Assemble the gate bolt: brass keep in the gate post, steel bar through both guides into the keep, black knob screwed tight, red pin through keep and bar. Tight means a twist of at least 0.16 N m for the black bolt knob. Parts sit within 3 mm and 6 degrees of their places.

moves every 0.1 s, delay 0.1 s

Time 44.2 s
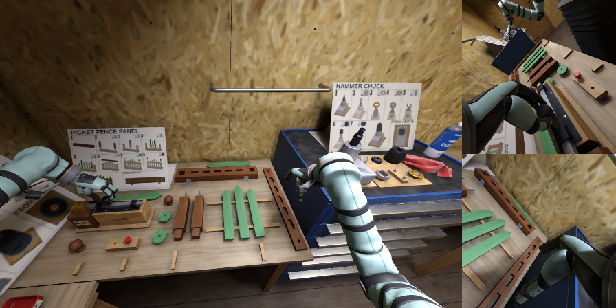C538 R558607339500600500484500599080t513490603i518589604m503590605e593614273 L391619335500600500401500483021t514479604i520445606m505446605e382566262

L501499498500501500500
hold
hold
Lt500490498i499507498m500505498
L501499499499497500500t500498500i500502500m500501500
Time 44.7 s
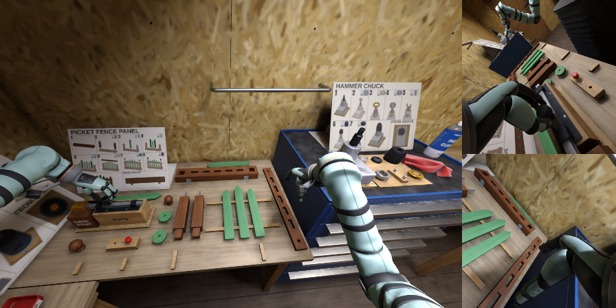C538 R558607339500600500484500599080t513490603i518589604m503590605e593614273 L391619335500600501401500485021t512479604i520446606m505446605e383567264

L501499499499485501500t500501500i500499500m500499500e493506488
L501499499499471502500t500501500i500498500m500498500
L500499499499457503500t501501500i500498500m500498500
L500498499498447504500t501502500i500497500m500497500
L501498499498443503500t501505500i500491500m500492500
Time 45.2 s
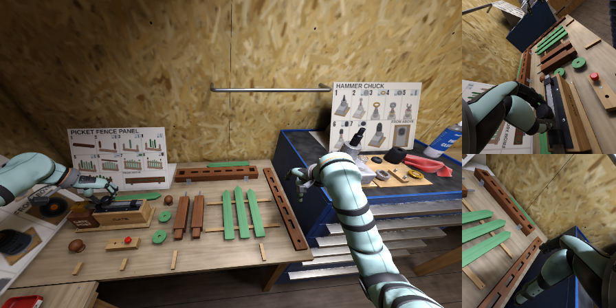C538 R558607339500600500484500599080t513490603i518589604m503590605e593614273 L391620335496600496422495438026t512482604i521443606m505443606e377567254

L501498500497442502500t500504500i499492499
L501497500497443501500t500501500i499495499
L500497500497443501500i500499500m500499500
L499498500496442500500i500501500
L499498500496442499500
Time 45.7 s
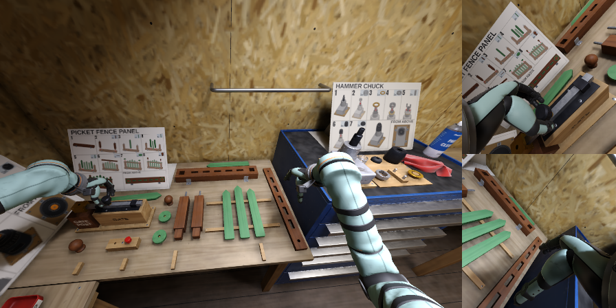C538 R558607340500600500484500599080t513490603i518589604m503590605e593614273 L391619335505599487529486405036t513485604i520436606m505436606e373556249

L499498499497442499500
L499497499497442499500e515496528
L499497498497442498500
L499498498498443497500
L500498498499450497500e517492524
